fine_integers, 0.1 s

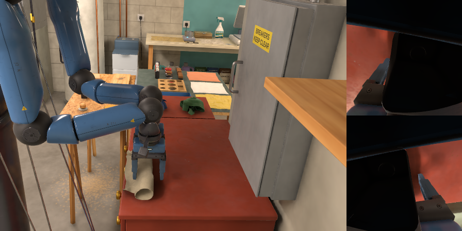R 415 -135 952, 0 0 -100, 100 1 0, 75. L 413 -26 952, 0 0 -100, -100 0 0, 77. Base. Camera 417 -979 1530, 7 91 -40, 100 -5 6
41466,-13458,95162,-22087,-22309,-59,7463,41263,-2576,95228,22134,-22242,-26,7687,0,0,0

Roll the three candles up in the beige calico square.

41546,-13436,94047,-22076,-22308,-69,7463,41323,-2647,94104,22138,-22243,-18,7369,-7,12,0
